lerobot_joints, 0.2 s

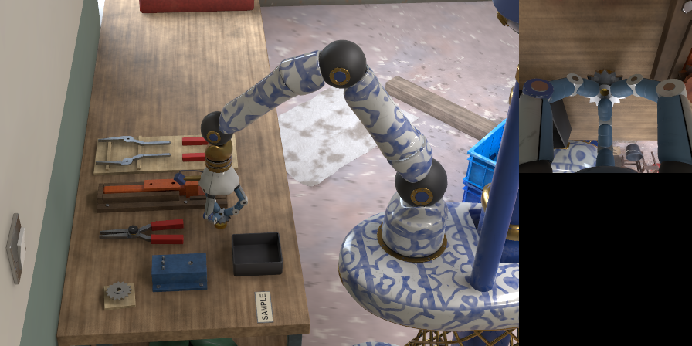R joints 12 28 -3 105 3 47 104, 496 -111 34, -1 1 -100, -51 -86 -1, 16, tips 0 -17 132, 13 8 132, -14 7 132. Torso joints 503. Base. Camera 545 1408 1375, -7 -78 -62, -100 8 1
{"j1.pos": 11.9, "j2.pos": 28.4, "j3.pos": -3.3, "j4.pos": 105.2, "j5.pos": 2.7, "j6.pos": 46.9, "j7.pos": 104.0, "grip.pos": 11, "thumb_x.pos": 0.0, "thumb_y.pos": -16.6, "thumb_z.pos": 132.3, "index_x.pos": 13.2, "index_y.pos": 7.6, "index_z.pos": 132.1, "middle_x.pos": -13.8, "middle_y.pos": 7.5, "middle_z.pos": 131.9, "t1.pos": 502.7, "forward.pos": 0.0, "left.pos": 0.0, "turn_left.pos": 0.0}

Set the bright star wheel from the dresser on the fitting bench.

{"j1.pos": 13.5, "j2.pos": 29.3, "j3.pos": -1.3, "j4.pos": 106.0, "j5.pos": 1.5, "j6.pos": 45.0, "j7.pos": 105.0, "grip.pos": 1, "thumb_x.pos": 0.0, "thumb_y.pos": -14.6, "thumb_z.pos": 131.3, "index_x.pos": 11.2, "index_y.pos": 6.6, "index_z.pos": 131.1, "middle_x.pos": -11.8, "middle_y.pos": 6.5, "middle_z.pos": 130.9, "t1.pos": 503.7, "forward.pos": -0.2, "left.pos": 0.1, "turn_left.pos": 0.0}
